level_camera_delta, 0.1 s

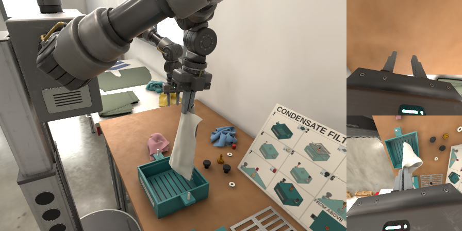R 39 318 614, -16 98 -8, 88 18 45, 2. L -3 547 1133, 0 100 -1, -97 -1 -25, 40. Base. Camera 1454, 0 48 88, 100 0 0

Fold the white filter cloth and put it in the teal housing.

R500500500500500500498 L500500500 B500500500
